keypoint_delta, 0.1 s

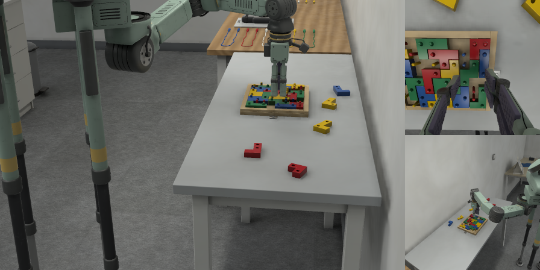R 220 587 1752, 0 100 1, -17 1 -99, 46. Base. Camera 662, -1 39 92, 100 2 0

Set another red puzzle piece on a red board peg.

R489502463505499533494500468 B500500500
